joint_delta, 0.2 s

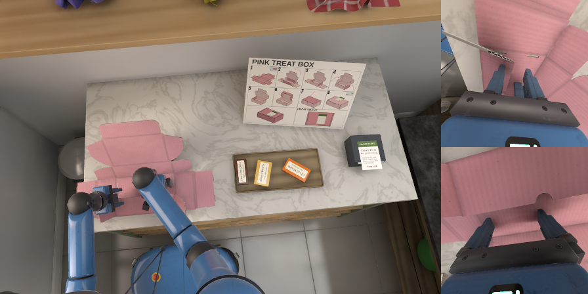R joints -35 12 80 -3 -87 34, 452 34 16, 11 0 -99, -3 100 0, 93. L joints 2 -13 112 14 -85 -87, 406 173 50, 24 -23 -94, 97 10 23, 40. Torso joints 787. Base. Camera 178 -208 1292, 31 -1 -95, -5 -100 0

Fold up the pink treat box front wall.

R502498480504522496501 L497468563492490505499 B500500500
